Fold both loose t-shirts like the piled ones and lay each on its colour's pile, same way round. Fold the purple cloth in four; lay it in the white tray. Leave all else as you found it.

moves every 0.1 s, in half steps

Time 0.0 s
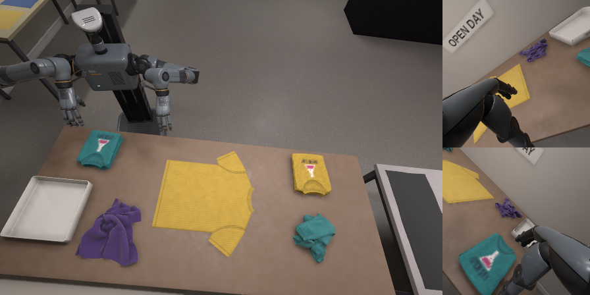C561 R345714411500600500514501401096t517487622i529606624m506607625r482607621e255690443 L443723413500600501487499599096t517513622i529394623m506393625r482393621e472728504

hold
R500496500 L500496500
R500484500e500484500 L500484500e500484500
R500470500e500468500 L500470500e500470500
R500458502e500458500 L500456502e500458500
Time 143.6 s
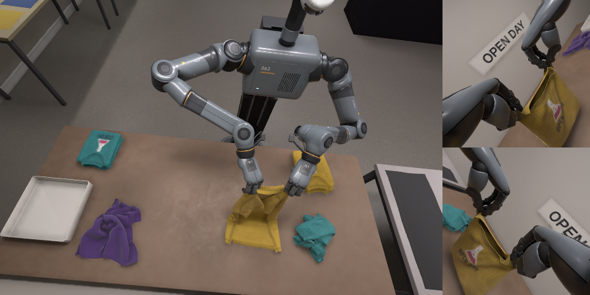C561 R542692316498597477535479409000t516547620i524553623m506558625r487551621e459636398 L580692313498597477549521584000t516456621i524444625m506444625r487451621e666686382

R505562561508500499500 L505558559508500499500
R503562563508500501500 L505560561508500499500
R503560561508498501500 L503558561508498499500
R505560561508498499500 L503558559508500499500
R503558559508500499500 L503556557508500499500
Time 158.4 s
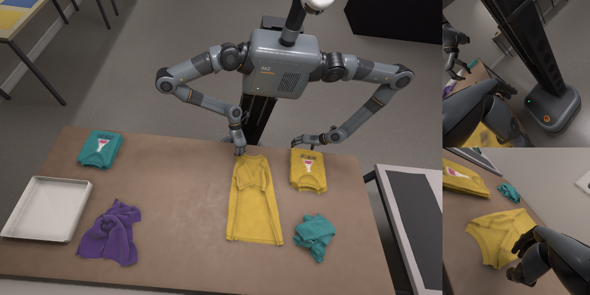C561 R544749388499600493535494406030t517524624i526570625m506570624r485570621e453667425 L648766406500600500594500465096t517513622i529395624m506393625r482393621e703644424

L507500479
L508500481
L508500483
L508500487
L505500491
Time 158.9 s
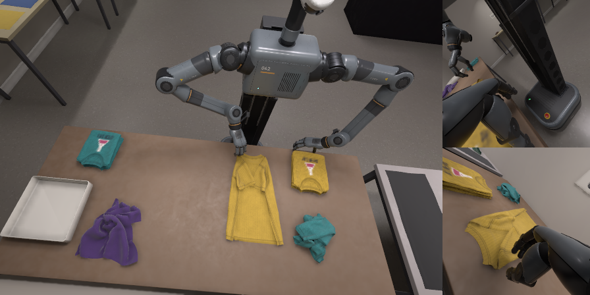C561 R544749388499600493535494406030t517524624i526570625m506570624r485570621e453667425 L650766401500600500594500465096t517513622i529395624m506393625r482393621e703645423

hold
hold
hold
hold
Lr500500501
hold
hold
hold
Lr500501500
hold
hold
hold
Lr500500499
hold
hold
hold
L500500500
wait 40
L500500496500498500500
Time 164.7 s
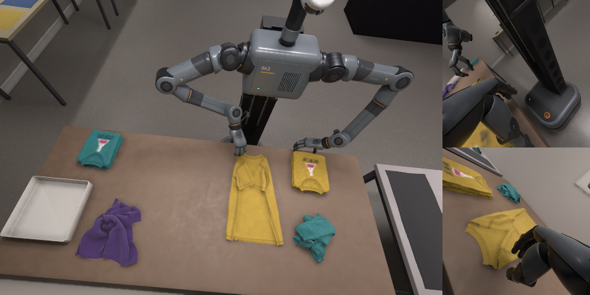C561 R544749388499600493535494406030t517524624i526570625m506570624r485570621e453667425 L650766401500600500594500465096t517513622i529395624m506393625r482393620e703645423

L501500490500496500500
L503500488500492500500r500500501
L503500492500490500500t500498501i500501501m500502500r500503501
L502496504500492500500r500504501
L498492516t500495502i500502501m500502500
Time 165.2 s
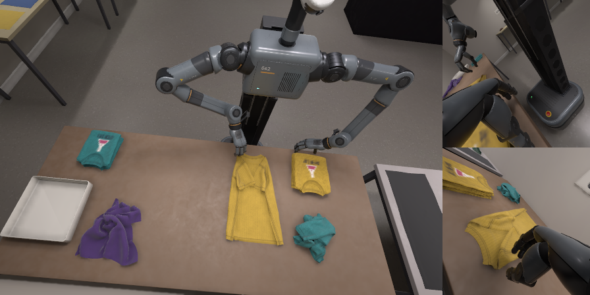C561 R544749388499600493535494406030t517524624i526570625m506570624r485570621e453667425 L651765400500600500596500471096t517511623i529396624m506395625r482396621e703645423

L498488518500496500500t500499500i500503501m500501500r500504500
L496480516500496500500t500494502i499508502m500503500r500506500
L495462507500492500500t499498501i500503501m500502500r500501500
L494446501500488500500t499496501i500504500m500505500r500504500
L492438497500488500500i500502499m500505500r500504500
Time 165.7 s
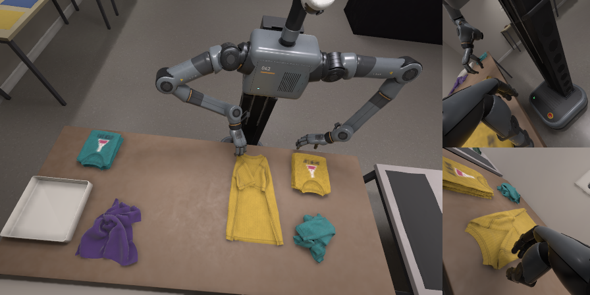C561 R544749388499600493535494406030t517524624i526570625m506570624r485570621e453667425 L650756402500600500598500478088t517506624i528403626m506399625r483401621e703635424

L490434497500488500500t500496500m500505500
L487438492500484500500i500502499m500505500r500504500
L484446486500482500500t500495500i500504500m500505500r500504500
L479450475500482500500t500497499i500505500m500505500r500504500
L474450467500480502500t500495499i499505500m500505500r500504500
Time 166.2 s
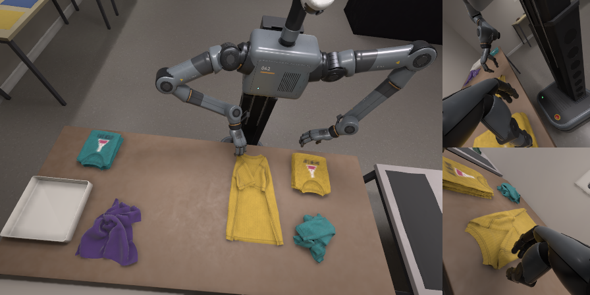C561 R544749388499600493535494406030t517524624i526570625m506570624r485570621e453667425 L645740397501600500600499494075t517499624i528408625m506407625r483408621e697616421

L468452460500480502500i500505500m500505500r500504500
L465456456500480500500t500495500i500505500m500505500r500504500
L468466460500484500500t500495500i500504500m500505500r500504500
L477476469500488500500t500493501i500503500m500501500r500504500
L488488482t500485500i499507500m500504500
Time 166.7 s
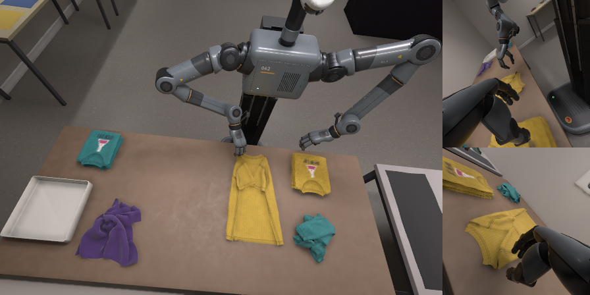C561 R544749388499600493535494406030t517524624i526570625m506570624r485570621e453667425 L637730387500600500600500509060t517491624i527415625m506413625r484414621e694609420

Lt500498500i500502500m500501500
L500500500t500503500i500499500m500501500
hold
L500500500
L499500494498498500500
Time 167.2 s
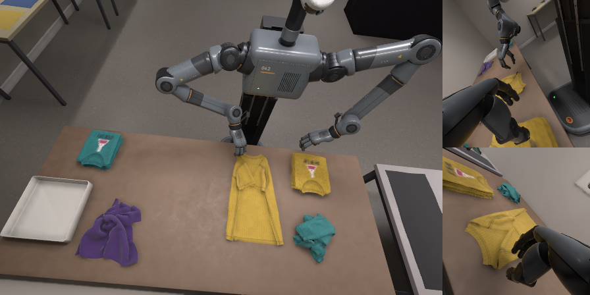C561 R544749388499600493535494406030t517524624i526570625m506570624r485570621e453667425 L637730387500600500600500509059t517491624i527416625m506415625r484415621e694609420

L499504478494496501500
L497506457490492501500
L494508435484490500500
L490508414478486499500
L490506396474480499500
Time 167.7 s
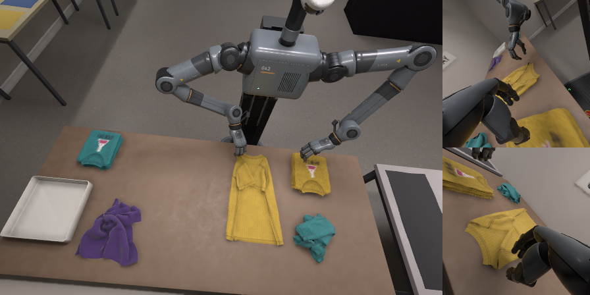C561 R544749388499600493535494406030t517524624i526570625m506570624r485570621e453667425 L636732370501599486598502519059t517491624i527416625m506415625r484415621e698617421

L490502382474476499500
L489498372474472499500
L485496367476470499500
L485492367480466500500e510600481
L481488373486466500500e501610478
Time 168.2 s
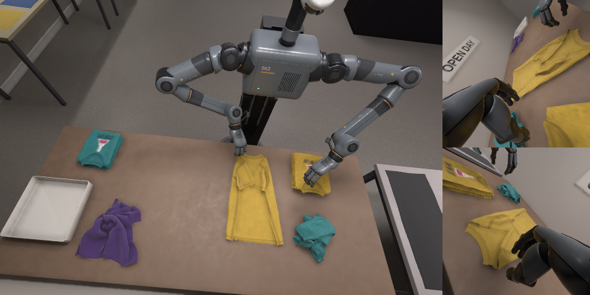C561 R544749388499600493535494406030t517524624i526570625m506570624r485570621e453667426 L632731336508594468589508544059t517491624i527415625m506415625r484415621e702638417

L479490389494468503500e491612475
L471490402500470504500e480608465
L465494419507474505500e470604462
L457494437513478508500e462596461
L447494454517484508500e455586458
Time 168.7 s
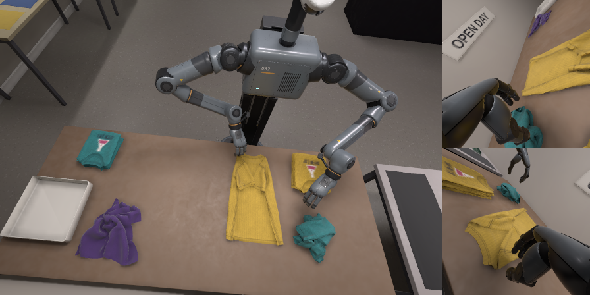C561 R544749388499600493535494406030t517524624i526570625m506570624r485570621e453667426 L622730314510597476576508565059t517491624i527415625m506415625r484415621e696666408

L441494469519490508500e451574458
L438494483521496509500e450564462
L439494491521502509500e452554466
L444492497519504508500e455542471
L451492502515504508500e463532475
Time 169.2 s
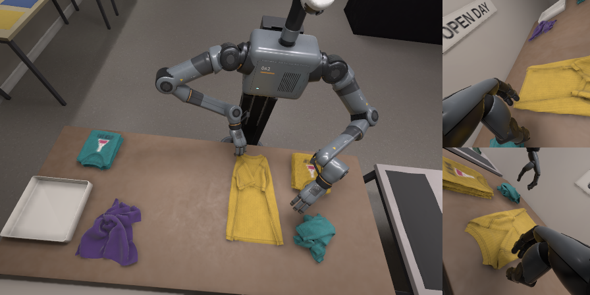C561 R544749388499600493535494406030t517524624i526570625m506570624r485570621e453667426 L606729312502600495575501567059t517491624i527415625m506415625r484415621e683682398

L463492504511504505500e472522483
L475494503508504503500e481514488
L488496503504502502500
hold
hold
hold
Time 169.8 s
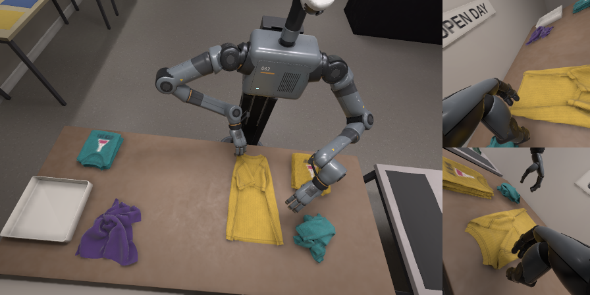C561 R544749388499600493535494406030t517524624i526570625m506570624r485570621e453667426 L601728312500600500576500565059t517491624i527415625m506415625r484415621e678685395

R496492483500498500500 L499500494t500499500i500501500m500501500r500501500
R492482465502496500500 L496500485t500494500i500504500m500502500r500502500
R489472442502494500500e493460475 L491502477t500499500i500501500m500501500
R489466426502492500500e494452467 L491502471t500493500i500504500m500503500r500503500
R487464420504490500500 L492502469t500500499i500501500
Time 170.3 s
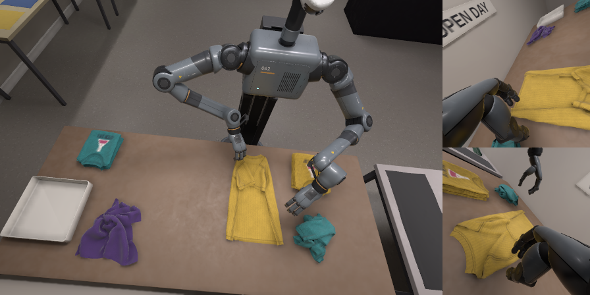C561 R541744377499600494539495408030t517524624i526570625m506570624r485570621e452660421 L600728308500600500576500565054t517487624i527418625m506416625r484417621e676685392

R487464420504492498500 L492502469t500497500i500503500m500501500r500503500
R485466420504492498500 L491500471t500491499i500506500m500503500
R485468420502492500500 L491500471t500499500i500502500r500503500
R487472418502492500500 L491500471t500499500i500502500
R487478418502492500500e510466463 L491502471t500503500m500503500r500503500
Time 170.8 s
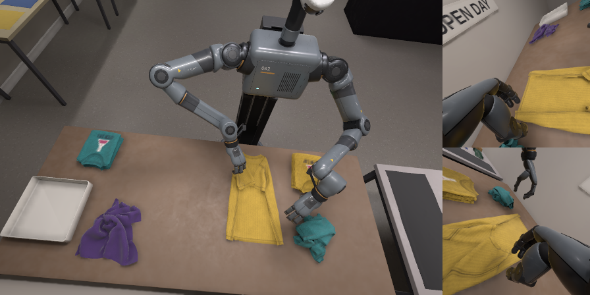C561 R537736356500600498546499411030t517524624i526570625m506570624r485570621e452649413 L597728300500600500576500565045t517483623i526423625m506420625r485421621e671685385

R490480416502492500500 L491502471
R490484416502492500500 L493502471t500499500i500501500m500503500r500502500
R489486418502492500500 L493500473t500497500i500502500m500501500
R489488418500492500500 L493500473t500493499i500504499m500501499r500502500
R490490416498494500500 L493500473t500499500i500501500m500501500
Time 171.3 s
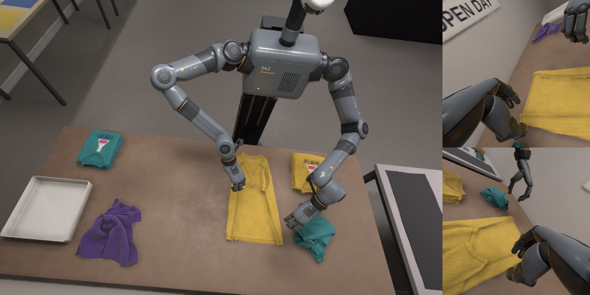C561 R534732333500600500553500415030t517524624i526570625m506570624r485570621e457643402 L595729292500600500576500565040t517480623i526425625m506423624r485424621e665684380

R490492416500494500500e527480455 L493500473t500495500i500503500m500503500r500502500
R490492416500494500500e532474451 L495502473t500501500i500500501m500499500
R492490414498494500500e538472450 L495502473t500496500i500503500m500501500r500502500
R492492416498494500500e542476451 L495500473t500501500i500501500m500502500
R490492414500494500500 L493500473t500498500i500502499m500501500r500502500
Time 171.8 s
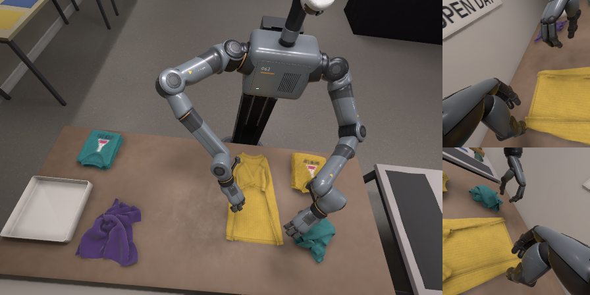C561 R532730313500600500558500418030t517524624i526570625m506570624r485570621e466636388 L594729285500600500576500565035t517477623i526428625m506425624r485426621e660682375

R490494416500494500500 L493502473t500501500i500501500m500502500
R490492412498494502500e565478447 L495502473t500499500i500501500m500501500r500502500
R490494410498494502500e555510456 L495500473500500502500t500493499i500504500m500502500
R492496414500494500500 L497500475t500499500i500501500m500503500r500502500
R492500433500494500500 L496500479t500497500i500502500m500502500
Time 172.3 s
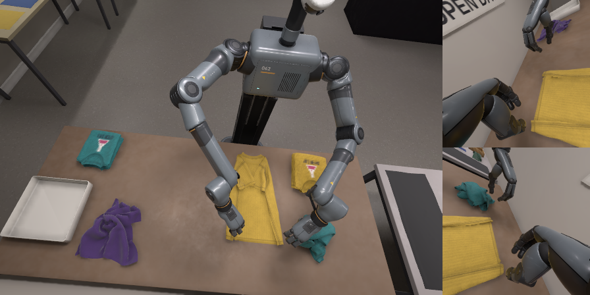C561 R529729287500600500563500423030t517524624i526570625m506570624r485570621e481636376 L592729277499600500576500565028t517474623i526431624m506428624r485429621e654679371

R493500453 L495502487t500503501i500499500
R497498475 Lm500501500
R499498494
R500498500
hold
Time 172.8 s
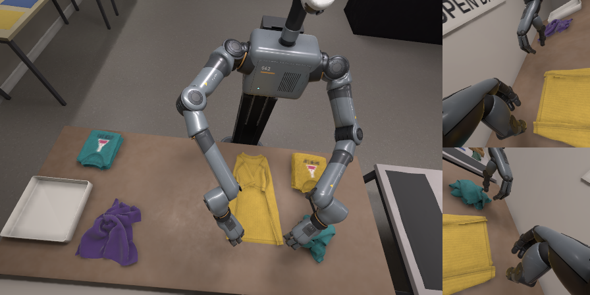C561 R528729281500600500565500424030t517524624i526570625m506570624r485570621e484642374 L592729276500600500576501565030t517476624i526430624m506430624r485430621e652679369

hold
R498508500e500506500 L500508498e498508498
R498522500e500520500 L500522500e498522498
R500536500e502534500 L500534500e498534500
R502546500e502544498 L500546500e496540500
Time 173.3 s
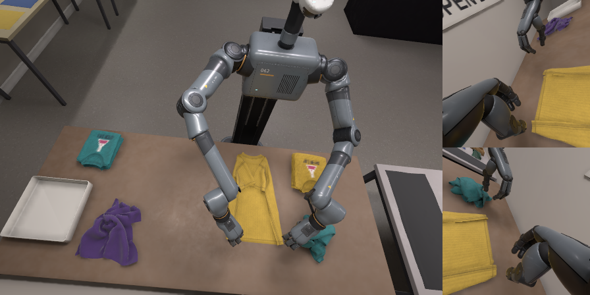C561 R528733281500600500565500424030t517524624i526570625m506570624r485570621e484646373 L592733275500600500576500565030t517476624i526430624m506430624r485430621e652683369

R500546500e502544498 L500548500e498540500
R500538500e500538500 L498540500e500538498
R500538500e500540500 L500538500e500540498
R502540502e500542500 L500538502e500542500
R502540502e500540500 L500540502e500540500
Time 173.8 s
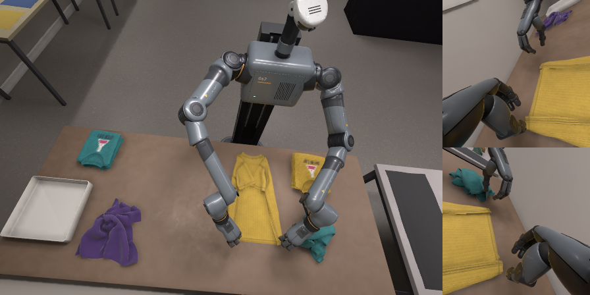C561 R528745281500600500565500424030t517524624i526570625m506570624r485570621e485657373 L592745275500600500576500565030t517476624i526430624m506430624r485430621e651694370

R500538500e500538500 L500538500e500538498
R498538500e500540500 L502538500e500540498
R500540500e500540500 L500540500e498540500
R500538500e500538500 L500538500e498538500
R500534500e500536500 L500534500e500536498
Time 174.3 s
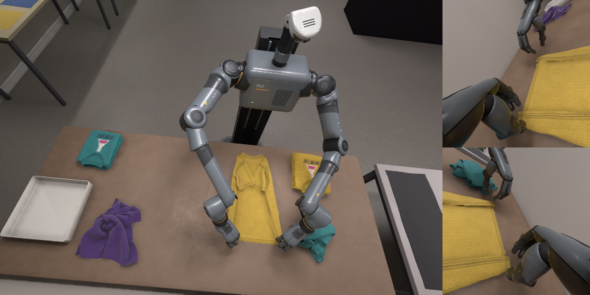C561 R528755281500600500565500424030t517524624i526570625m506570624r485570621e485668373 L592755275500600500576500565030t517476624i526430624m506430624r485430621e651705370

R500524500e498528502 L500524500e504534498
Le502520498
hold
R500498502
hold
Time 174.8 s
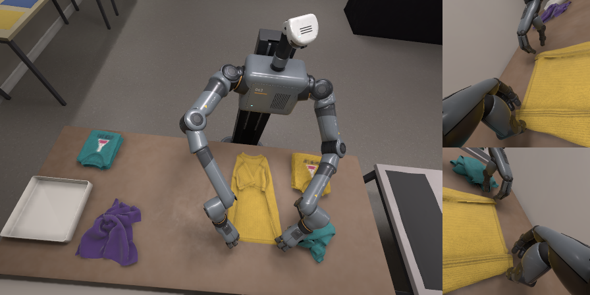C561 R528759281500600500565500424030t517524624i526570625m506570624r485570621e484671373 L592759275500600500576501565030t517476624i526430624m506430624r485430621e652709369

hold
R502504496502504500500 L498504496502496498500
R509504491502510500500m500499500 L495504489502490498500
R514508487502518500500 L492506485502482498500
R516510486504524502500i500499500 L492508483504476496500t500499500i500499500r500501500
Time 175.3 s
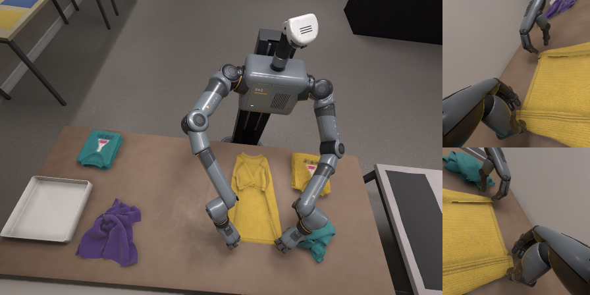C561 R530760279500600501559501419029t517524624i526570625m506570624r485570621e487671372 L591760273501600501571499570030t517476624i526430624m506430624r485430621e649709368

R516510486504526502500 L492510483504474496500i500501500m500501500
R514512487504526502500 L494512485502474496500
R507514493502522502500 L495512491502476496500
R505512495502518500500e523490491 L496512496502480498500
R502514498502514500500 L498514498500486498500
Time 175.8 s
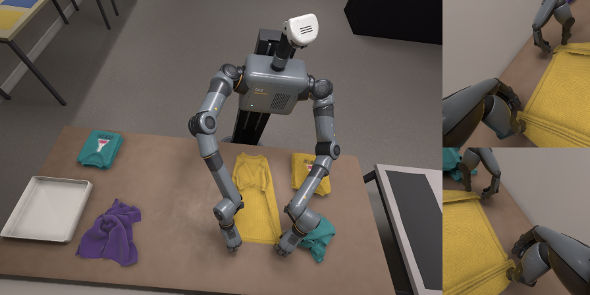C561 R532763276498600505540505408029t517524624i526569625m506569624r485570621e495668368 L590763270503600505553494585028t517475624i526431624m506431624r485431621e644709367

R502516500500508500500 L498516500500494500500
R500516500 L502514502500496500500
R498512500500502500500 L502510500
hold
hold
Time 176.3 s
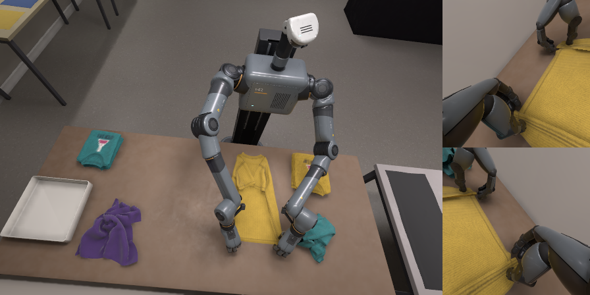C561 R532767276499600506535506407029t517524624i526569625m506569624r485570621e497669368 L590766270503600505550494587028t517475624i526431624m506431624r485431621e643710368

hold
hold
Rt500502500i500499500r500495500 Lt500498500r500504500
Rt501508498i500496499m500498499r501493500 L500500502t500492499i500503500m500502500r500505500
R500500502t500502500i500499500m500499500r500497500 Lt500498499i500501500m500501500r500503500
Rt500506499i500497500m500498500r500497500 Lt500493498i500504499m500502499r500503500
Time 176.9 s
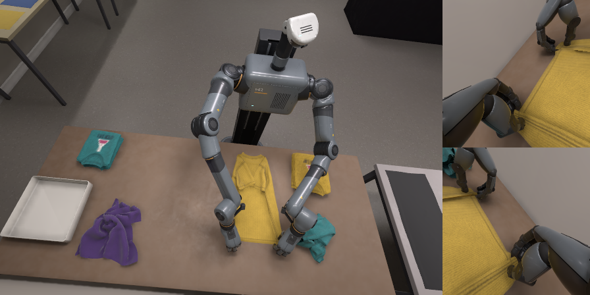C561 R532767277499600505536506407023t517528623i525567624m506568624r486565621e497669368 L589766270503600505550495586022t517471623i525433624m506432624r486435621e643710368

Rt500509498i500495499m500497500 Lt500503500i500501500m500501500r500498500
Rr500497500 Lt500503501i500500501
Rt501511497i499493498m500496499 L502500500i500498501m500499501r500501500
Rt501506498i500496499r500498500 Lt501492499i500504499m500502500r500504500
Rt500502500i500498500r500498500 Lt501482495i499510497m500505498
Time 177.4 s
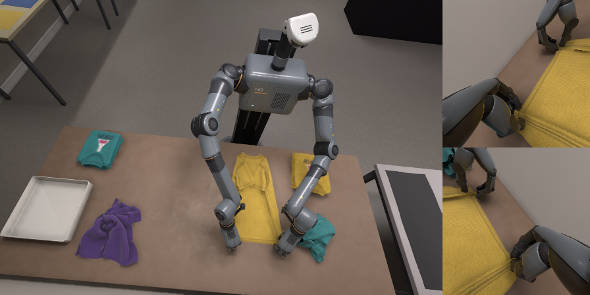C561 R532767277499600505536506407004t518541620i525559623m506563623r486561621e497669368 L590766270503600505550495586017t517468623i525435624m506434624r486436621e643710368

Rt500497501i500501501m500499500r500498500 Lt500499500i500502500m500501500r500501500
R500500502t500501500i500499500m500498500r500498500 L500500502t500496499i500504500m500502500r500503500
Rt500501500r500498500 Lt501490497i499507498m500504499
R500498502t501508498i500495499m500497500 L502500502t502479492i499513496m500507498r500503500
Rt501510497i499494498m500496499 Lm500507498r500503500
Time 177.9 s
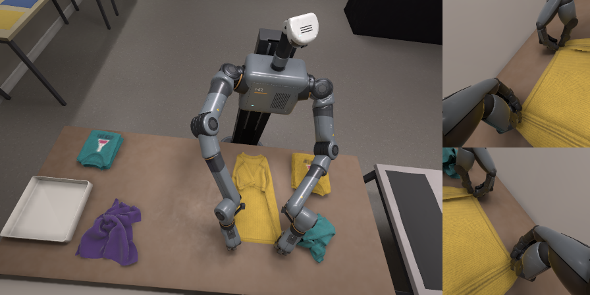C561 R532766277499600505536506407000t518544620i524557623m506560623r486559621e497669368 L590766271503600505550494586000t517456620i524442623m506440623r486440621e643710368

R498500502t502515494i499491497m500494498r500498500 Lt502485493i499510496r500503500
Rt501512495i499491497 Lt502487494i499511496m500504499r500503500
R500500502t502513494i499490497m500496499r500497500 L500500502t503486494i499512496m500504499
R500500502t502513494i499489496m500497499 Lt503485494i499513496r500502500
Ri499488496m500496500r500498500 L502500502t503484493i499513495m500505499r500502500
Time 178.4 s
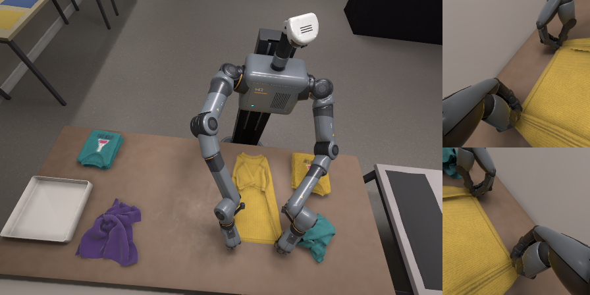C561 R532766277499600505536506407000t517548619i524556623m506556622r487556621e496668368 L590766271503600505550494586000t517452619i524445623m506442623r487444621e643711368

R500500502t503514493m500496499r500498500 Li499511496m500506498r500502500
Ri499487495r500498500 Lt503486494i499512495m500507498r500502500
Rt503515493m500496498r500498500
Li499513495r500502500
Lt503485493m500507497
Ri499487495r500499500
Li499514494m500508497r500501499
Ri499486494m500495498
Lt504484492r500501500
hold
R500496500t503516492 L500496500
